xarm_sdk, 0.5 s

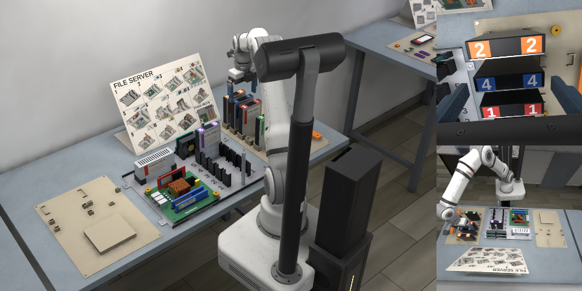R 566 -363 168, 0 0 -100, -13 -99 0, 110. Base. Camera -610 945 1208, 57 -57 -59, -71 -70 -1
arm.set_servo_cartesian([565.5, -362.8, 168.3, -180.0, 0.0, -7.3])
arm.set_gripper_position(850)
base.move(0.0, 0.0, 0.0)

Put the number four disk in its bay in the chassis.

arm.set_servo_cartesian([565.4, -362.6, 137.1, -180.0, -0.1, -7.3])
base.move(0.1, 0.0, 0.0)
